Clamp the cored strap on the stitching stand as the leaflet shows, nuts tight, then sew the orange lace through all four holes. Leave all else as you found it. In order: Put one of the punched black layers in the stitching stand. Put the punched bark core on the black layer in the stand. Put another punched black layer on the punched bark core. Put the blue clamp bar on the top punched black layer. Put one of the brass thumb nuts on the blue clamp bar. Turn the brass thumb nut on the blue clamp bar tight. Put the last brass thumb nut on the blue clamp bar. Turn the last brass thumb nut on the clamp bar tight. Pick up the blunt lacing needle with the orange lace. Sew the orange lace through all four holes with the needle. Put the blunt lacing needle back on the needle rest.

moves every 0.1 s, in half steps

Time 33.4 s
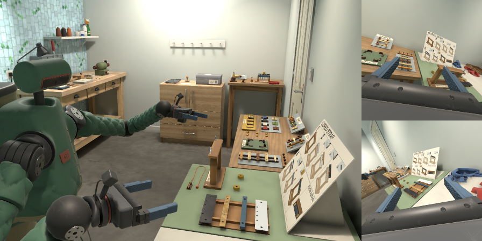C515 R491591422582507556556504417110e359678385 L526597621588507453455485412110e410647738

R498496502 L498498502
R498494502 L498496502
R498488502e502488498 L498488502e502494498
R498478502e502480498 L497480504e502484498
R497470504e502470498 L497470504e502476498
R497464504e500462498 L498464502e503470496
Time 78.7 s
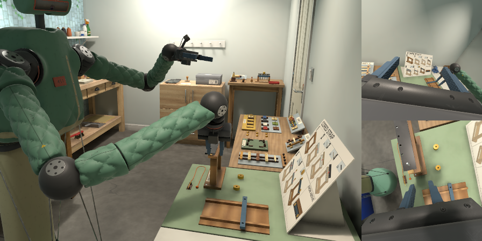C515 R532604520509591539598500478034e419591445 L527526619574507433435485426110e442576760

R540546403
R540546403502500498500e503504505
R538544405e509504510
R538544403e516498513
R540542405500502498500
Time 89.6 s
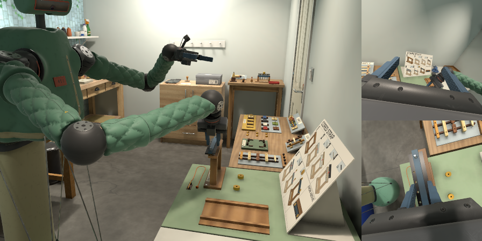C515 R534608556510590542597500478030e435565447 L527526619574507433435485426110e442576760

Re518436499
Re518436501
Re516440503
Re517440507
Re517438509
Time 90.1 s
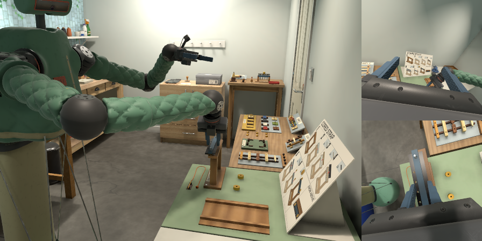C515 R534608556510590542597500477030e437546445 L527526619574507433435485426110e442576760

Re516436511
Re520436515 Le507504493
Re519442519 Le507506495
Re519442521
Re517448521
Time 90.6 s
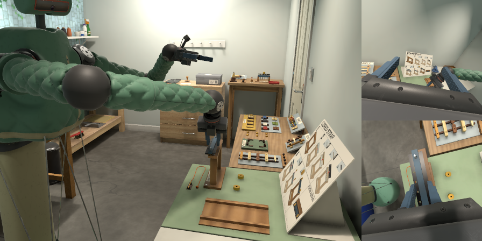C515 R534608556510590543597500477030e439527447 L527526619574507433435485426110e442576760

hold
hold
hold
hold
hold
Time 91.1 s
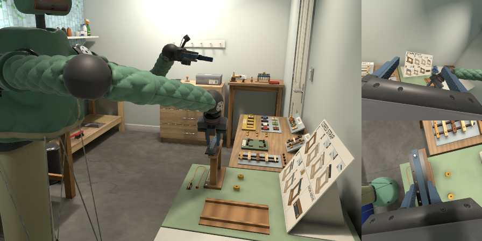C515 R534607556510590543597500478030e440523448 L527526618574507433435485426110e442576760

R498488500
R498478500
R502462500498498500500
R512454500494494499514
R536462500488482496500
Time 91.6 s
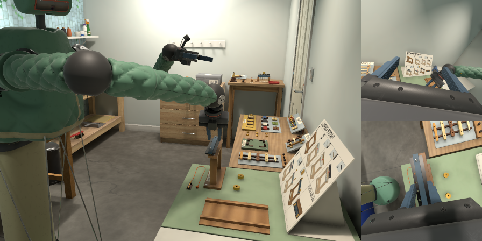C515 R535601556509591541598499479030e440520449 L527526619574507433435485426110e442576760

R561484500481472493500e556492568
R569518499475466492500
R567544499471460493500
R558568495470458495500
R548582494470458497500
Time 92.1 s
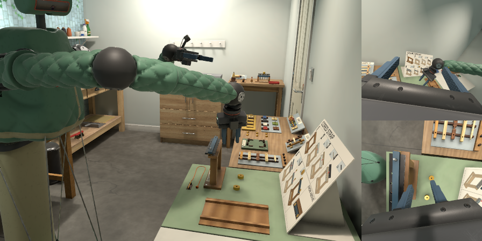C515 R553608556504598522599493513044e454521467 L527526619574507433435484426110e442576760

R542588493472458497500
R539586494474458500500
R531578495478466500500e544550588
R521560497484478499500e535540571
R511536496492488499500
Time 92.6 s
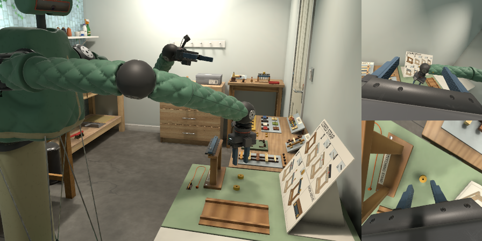C515 R563630555499600501589500545044e464530486 L527526619574507433435484426110e443576760

R501516496
hold
R496500497
hold
hold
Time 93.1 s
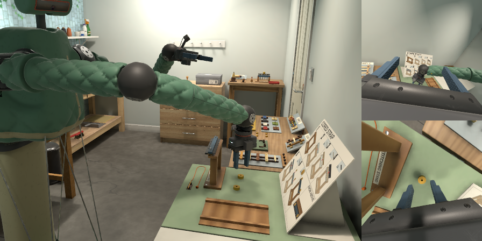C515 R564632555500600500588500547044e465532487 L527526619574507433435485426110e443576760

hold
hold
hold
R496514497
R496532497
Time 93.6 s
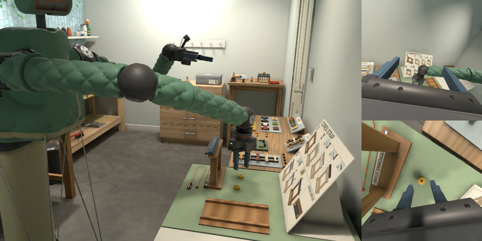C515 R563635555500600500588500547044e465533487 L527526619574507433435485426110e443576760

R498544498
R501542496
R496534497
R496520497
R498506500
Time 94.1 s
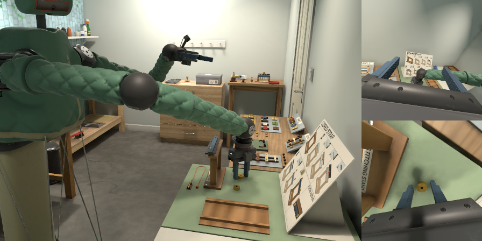C515 R564645555500600500588500547044e466539489 L527526619574507433435484426110e443576760

R498500500
hold
R496498497
R496498497500500500460
R496496497500500500460
R498496500500500500460
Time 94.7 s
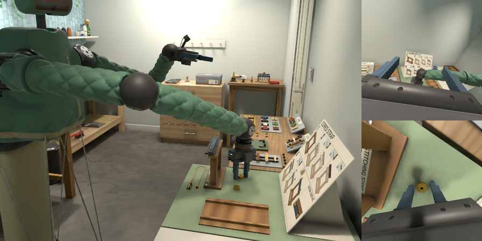C515 R564645555500600500588500547031e466540489 L527526619574507433435485426110e443576760

R498496500500500500469
hold
hold
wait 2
R496486499
R494474501500496500500
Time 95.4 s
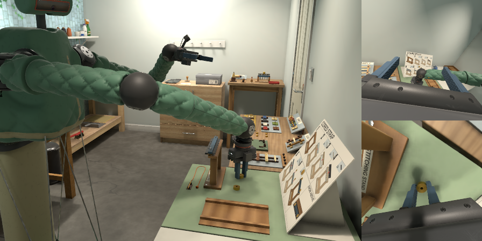C515 R564643555500600500588500548024e466539489 L527526619574507433435485426110e443576760

R487452506500480498500
R480432513500462498500
R470414519500442500500
R459404526500424502500e497454495
R457402529500418502500
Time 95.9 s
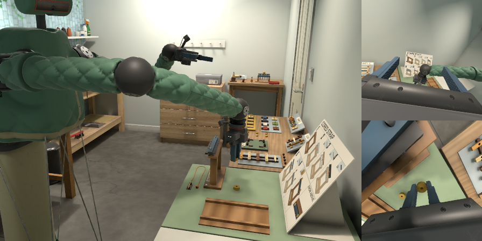C515 R557624560500600500555500584024e463528484 L527526619574507433435485426110e443576760

R458404532500418500500
R459404530500416500500
R457408527500416502500
R452418533500418502500
R449430536500420500500e501476506
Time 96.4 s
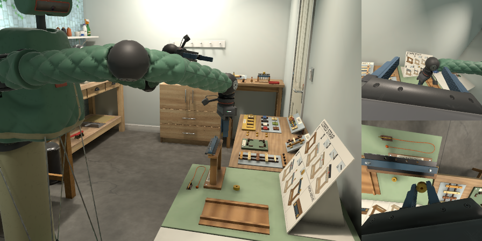C515 R545601569500600500480500598024e460516479 L527526619574507433435485426110e443576760

R452456535500432500500e503486509
R457480529500448502500e506502511
R473500518500472502500e508516512
R489500506502488500500e508512512
R494502499e508514512
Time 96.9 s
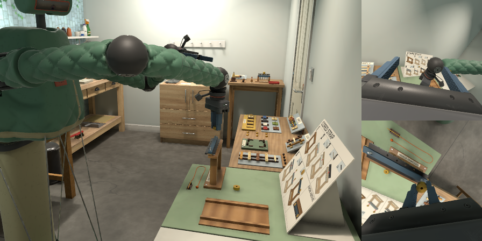C515 R538597574500600500449500586024e459513478 L527526619574507433435484426110e442576760

hold
hold
hold
hold
hold
hold
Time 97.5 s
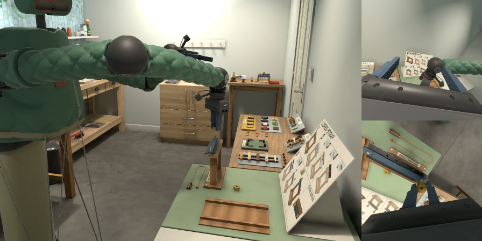C515 R538597574500600500450500586024e459513478 L527526619574507433435485426110e443576760

R498508498
R498518498
R496524499
R496524499
R496520499
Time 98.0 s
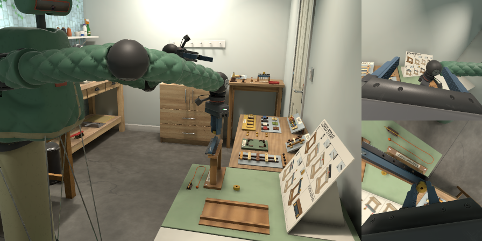C515 R538603574500600500450500586024e460516478 L527526619574507433435485426110e443576760

R498512498
R498508498
R496506497
hold
hold
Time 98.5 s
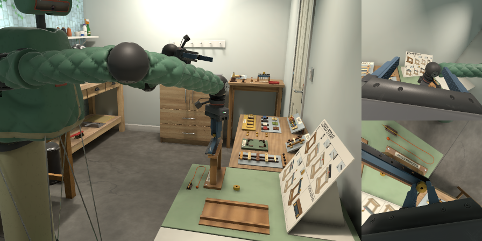C515 R538605574500600500450500586024e460517478 L527526619574507433435485426110e443576760

R496502499498544500500
R496502499500588500500e509500518
R496502499500604500500
R496502499500606500500
R496500499500608500500e507496517
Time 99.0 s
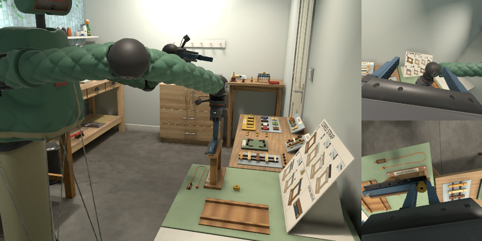C515 R538605574500600500527500596024e460515479 L527526619574507433435485426110e442576760

R496500499500606500500
R496500499500608500500
R496500499500606500500e509494520
R496500499500606498500
R498500500500606500500
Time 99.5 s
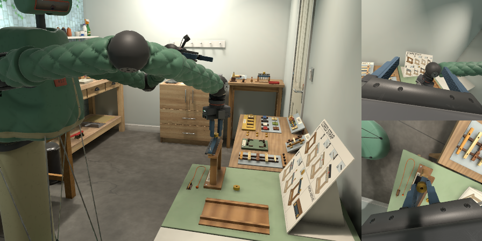C515 R538605574500600500595500530024e460509481 L527526619574507433435485426110e442576760

R498500500500608500500
R498500500500608500500e508488524
R498500500500606500500
R498500500500604500500
R498500500500604498500
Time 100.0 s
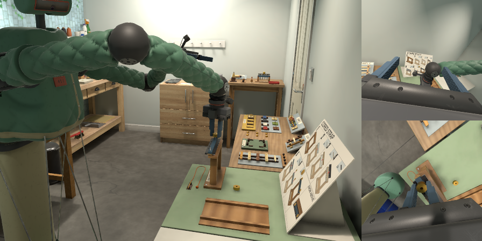C515 R538605574500600500577500436024e460504484 L527526619574507433435485426110e442576760

R498500500500606498500
R498500500500606500500e510488528
R498500500500606500500
R498500500500606500500
R498500500500606500500e507484530
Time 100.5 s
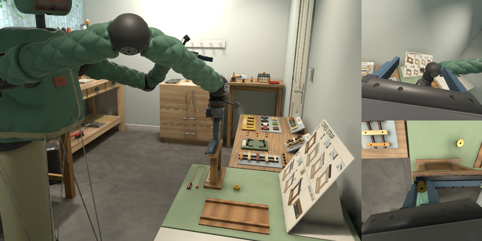C515 R538605574500600500488500401024e460498487 L527526619574507433435485426110e443576760

R498500500500606500500
R498500500500604498500
R498500500500606498500
R498500500500606500500
R496498499500606500500e508480540
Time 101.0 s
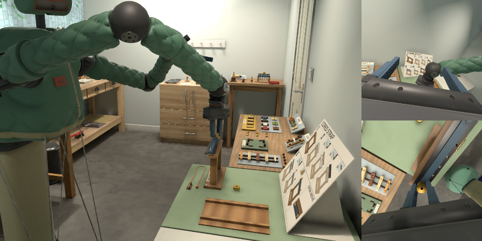C515 R538606574500600500416500446023e460489493 L527526619574507433435485426110e443576760

R498498500500606500500
R498498500500606500500
R498498500500600500511
R498498500500562500500
R498498500500522500500
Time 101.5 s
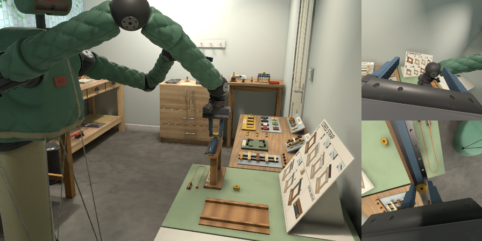C515 R538606574500600500405500530034e459481501 L527526619574507433435484426110e443576760

R498498500500504500500
hold
hold
hold
hold
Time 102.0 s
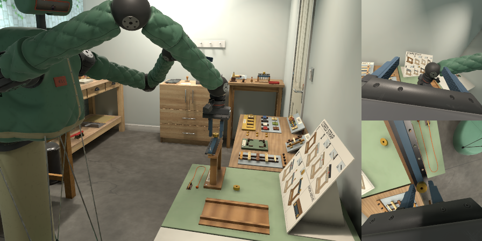C515 R538606574500600500405500530034e459480502 L527526619574507433435485426110e443576760

hold
R496500499500452500500
R496500499500404500500e515576456
R499500496500388500500
R499498494500386500500
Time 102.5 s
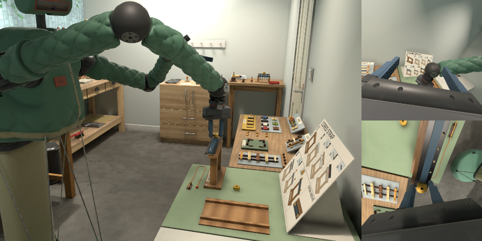C515 R538606574500600500403500475034e460489494 L527526619574507433435485426110e443576760

R496496497500386500500
R496496501500386500500
R496496501500384500500
R498498500500386500500
R498498498500390500500e507540493
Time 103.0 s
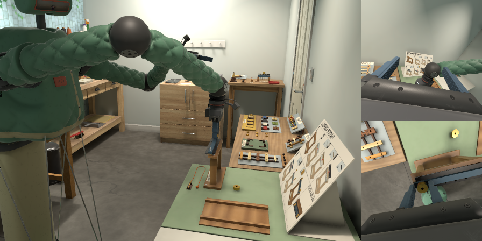C515 R538606574500600499485499401034e460499487 L527526619574507433435485426110e442576760

R496498497502392500500
R496496497502388500500
R496498497500390500500e508538499
R498498500500392500500
R498496500500390500500
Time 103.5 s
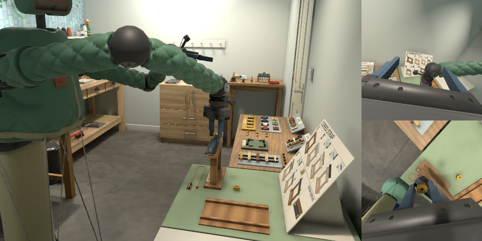C515 R538606574500600500571500429034e460506483 L527526619574507433435485426110e443576760

R498496498500392500500e508534501
R496498497500390500500
R496498497500390500500e506526503
R496498499500390500500
R498496500500392500500
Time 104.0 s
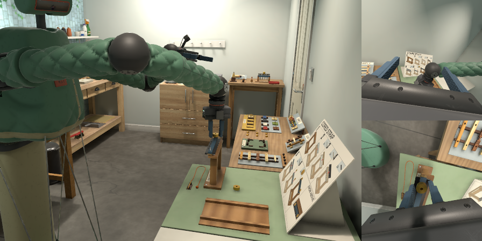C515 R538606574500600499594500533034e460511481 L527526619574507433435485426110e443576760

R496498499500390500500
R498496500500392500500e507530505
R498496500500390500500
R496498497500390502500e507526507
R496498497500390502500
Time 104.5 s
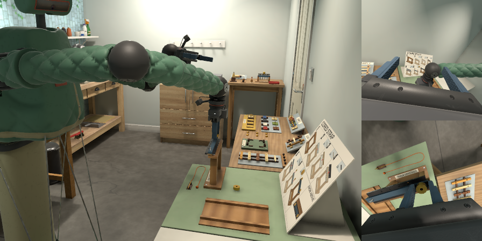C515 R538606574500600500531500595034e460516479 L527526619574507433435485426110e442576760

R498496498500392500500e507520509
R498498498500392500500
R496496499500404500466
R496496499500440500500
hold
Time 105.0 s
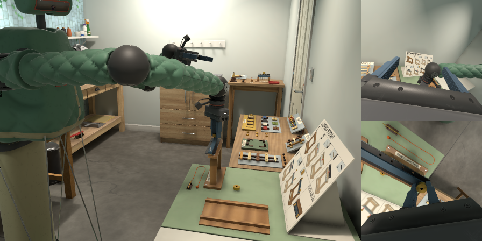C515 R538606574500600500447500585023e460519478 L527526619574507433435485426110e443576760

hold
hold
hold
R496498499500544500500e508502515
R496498499500588500500
R496498499500604500500
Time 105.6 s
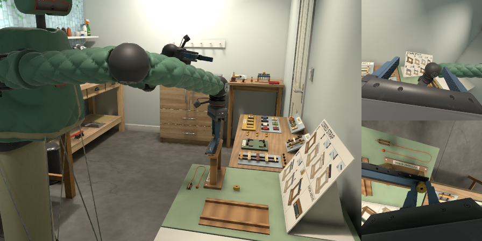C515 R538606574500600499486501599023e460518479 L527526619574507433435485426110e443576760

R496498499500606498500e508498515
R496498499500604498500
R496498499500608500500
R496498499500608500500e507496517
R496498499500608498500
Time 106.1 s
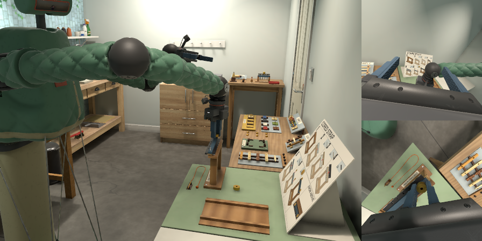C515 R538606574500600500569500573023e460514480 L527526619574507433435485426110e442576760

R498498500500606498500
R498498500500606500500e509496520
R498498502500606500500
R498496502500608498500
R498496500500608498500e507490519
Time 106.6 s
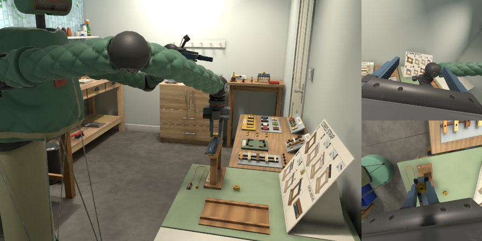C515 R538606574500600500596500472023e460510481 L527526618574507433435485426110e443576760

R498496500500608498500
R498496500500606498500
R498496500500604498500
R498496500500606498500e508488524
R498496500500606498500
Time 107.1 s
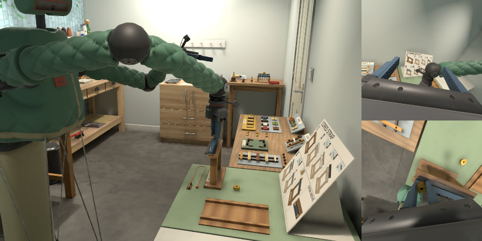C515 R538606574500600500529500404023e460504484 L527526619574507433435485426110e443576760

R498496500500608498500
R498496500500606500500e510486528
R498496500498604500500
R498496500498606500500
R498496500498606500500
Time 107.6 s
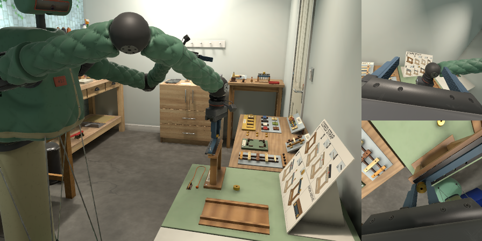C515 R538606574500600500436500423023e460497488 L527526619574507433435484426110e442576760

R498496500498606500500
R498496498498606500500e508482536
R498496498500606500500
R498496498500608500500
R498496498498598500511
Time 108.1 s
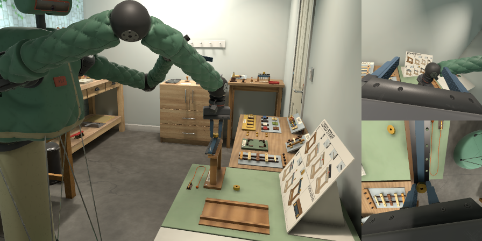C515 R538606574500600500401500512023e460488494 L527526619574507433435485426110e442576760

R498496500498562500500
R498496500500522500500
hold
hold
hold
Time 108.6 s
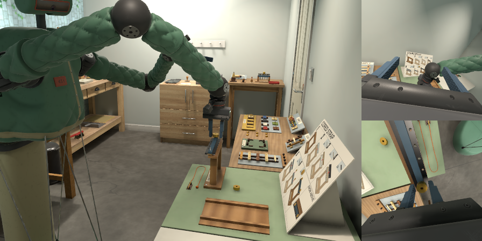C515 R538606574500600500404500530034e460486497 L527526619574507433435484426110e443576760

R496496497500452500500
R496498497500404500500e511544486
R496500497500386500500
R496498497500386500500
R498498500500384500500
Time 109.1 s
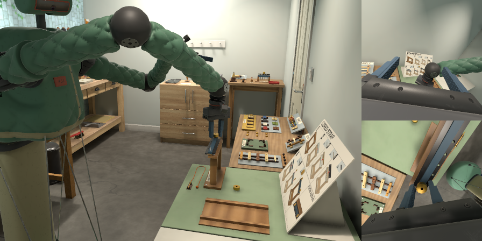C515 R538606574500600500417499444034e460493491 L527526619574507433435485426110e443576760

R498498500500386500500
R496496499500388500500e510546491
R496498499502388500500
R496496497500390500500e509540495
R498498498500392500500
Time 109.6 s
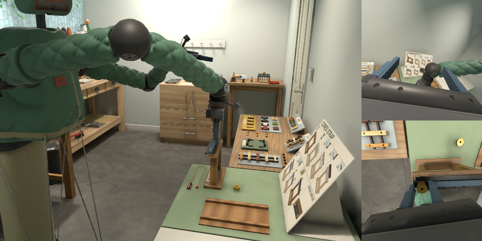C515 R538606574500600499507499400034e461501486 L527526619574507433435485426110e443576760

R498496498500392500500
R496498499502392500500e508538499
R496498499502388500500
R498496500500392500500
R498498498500392500500e508532503
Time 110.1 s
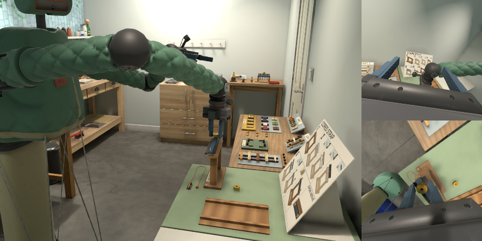C515 R538606574500600499589500454034e461508482 L527526619574507433435485426110e443576760

R496496497500390500500
R496496497500392500500
R496498499500390500500e507530505
R498498500500388500500
R498496500500390500500
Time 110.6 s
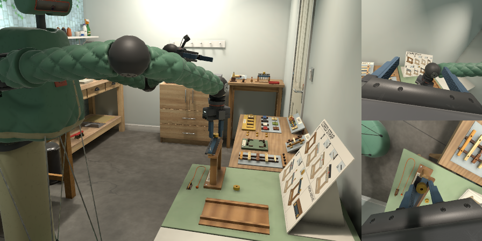C515 R538606574500600499585500553034e460513480 L527526619574507433435485426110e443576760

R498496500500390500500e507530505
R496498497500392500500
R496498497500392500500e507524507
R496498497500392500500
R498496500500388500500
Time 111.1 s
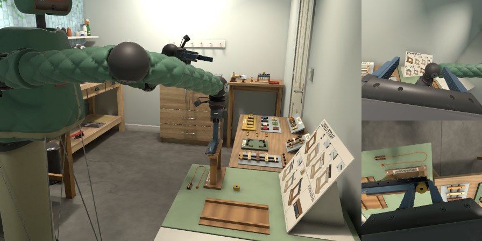C515 R538606574501600500500500600034e460517479 L527526619574507433435485426110e442576760

R498498500500388502500e507524509
R498496498500398502466
R496496497500436500500
hold
hold
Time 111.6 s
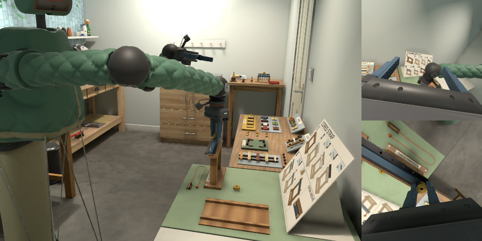C515 R538606574500600500444500583024e460520478 L527526619574507433435485426110e443576760

R496496499500500500500
hold
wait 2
R496496499500544500500
R496496499500588500500e508500515
R498496500500606500500
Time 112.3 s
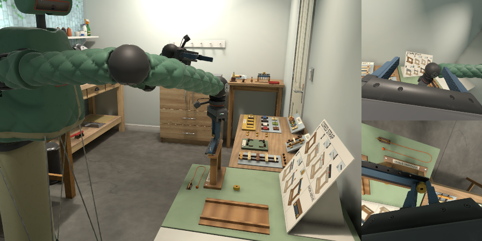C515 R538606574500600500472500596023e460519478 L527526619574507433435485426110e442576760

R496496499500608500500e507494517
R496496499500608498500
R496496499500606500500
R496496499500608500500
R498496500500608500500e509494520
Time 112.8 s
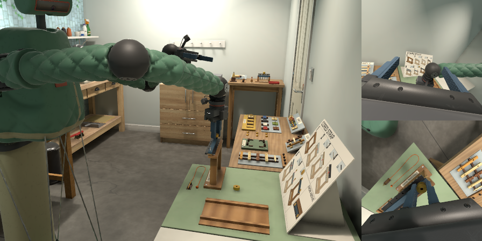C515 R538606574500600500566500575023e460515479 L527526619574507433435485426110e443576760

R498496500500608500500
R498496500500608500500
R498496500500608500500
R498496500500608500500e509490522
R498496500500606500500
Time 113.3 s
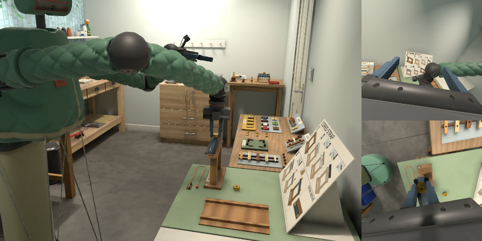C515 R538606574500600500597500474023e460510481 L527526619574507433435485426110e443576760

R498496500500608500500
R498496500500606500500
R498496500500606500500e508486524
R498496500500608500500
R498496500500606500500
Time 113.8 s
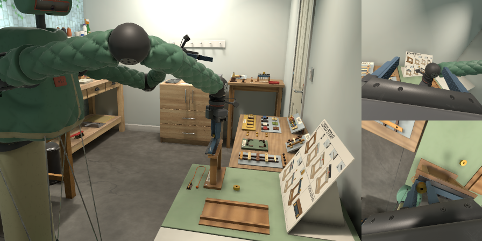C515 R538606574500600500531500405023e460504484 L527526619574507433435485426110e442576760

R498496500500608500500
R498496500500608500500
R498496500500608500500
R498496500500608500500e509482532
R498496500500606500500
